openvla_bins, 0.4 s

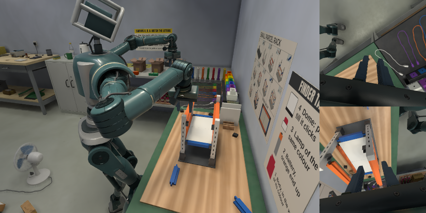R 107 9 773, 15 65 74, -95 -10 28, 41. L 94 -283 1328, 3 89 45, 89 -23 39, 21. Base. Camera 645, -3 -89 -45

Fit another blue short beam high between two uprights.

110 176 81 113 124 130 95 128 128 128 128 128 128 49 128 128 128
